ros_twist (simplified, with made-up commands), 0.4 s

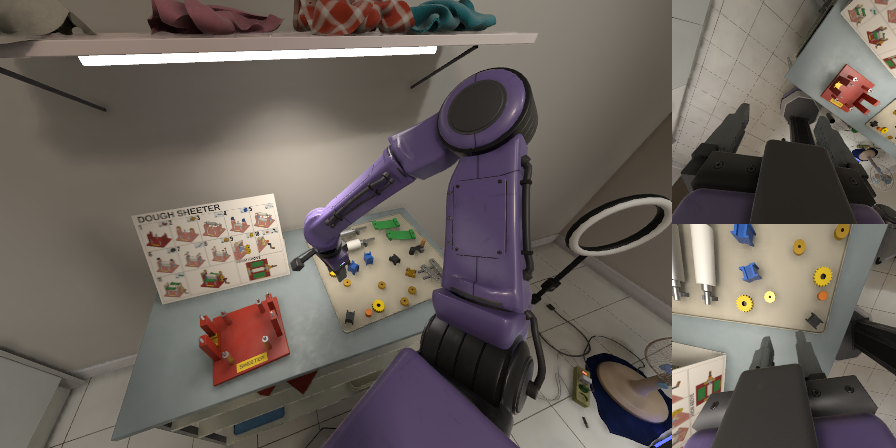R 401 -324 176, -1 -22 -98, -100 5 0, 34. L 550 301 475, 0 0 -100, 0 -100 0, 94. Base. Head -42 42. Camera 112 -56 717, 55 -50 -67, -67 -74 0

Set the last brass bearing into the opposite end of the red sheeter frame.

right_twist: {linear: {x: -0.107, y: -0.255, z: -0.033}, angular: {x: 0.01, y: 0.00, z: -0.95}}
right_gripper: {position: 0.038}
left_twist: {linear: {x: 0.000, y: 0.000, z: 0.000}, angular: {x: 0.00, y: 0.00, z: 0.00}}
left_gripper: {position: 0.094}
cmd_vel: {linear: {x: 0.000, y: 0.000}, angular: {z: 0.000}}
head: {pan: 0.00, tilt: 0.00}
